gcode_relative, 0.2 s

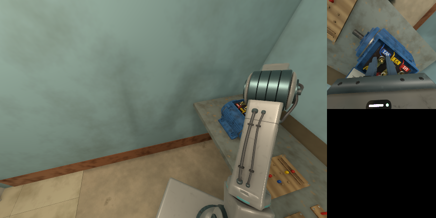R 647 -99 208, 0 0 -100, 15 99 0, 22. Base. Camera -2 181 750, 64 26 -73, 38 -92 0

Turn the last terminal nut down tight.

G91 G1 X-0.6 Y-1.1 Z-1.3 A-0.2 B0.2 C22.2 S22.3
